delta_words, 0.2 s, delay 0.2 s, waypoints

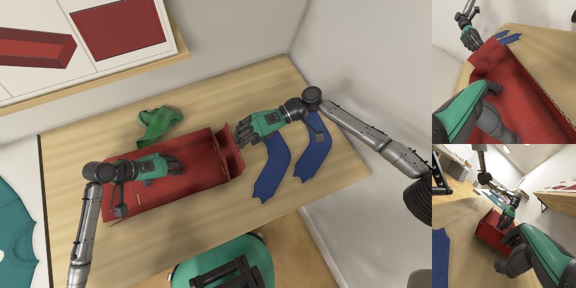R 104 598 248, -40 90 -15, -85 -43 -31, 39, tips 15 20 125, 21 74 125, 4 74 125, -13 75 122, -28 76 109. L -172 661 151, 2 100 3, -93 3 -38, 96, tips 15 11 122, 21 -106 124, 4 -106 126, -13 -107 122, -28 -103 103. Base. Camera 676, 0 93 38, 100 0 0

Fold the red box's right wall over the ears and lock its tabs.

R left 40 up 10 near 10 tipright 1 close 1t500500500i500500500m500500500r500500500l500500500 L left 2 down 18 near 3 tipnear 2 tipleft 1 close 9t499497501m501509503l500499499 B500500500
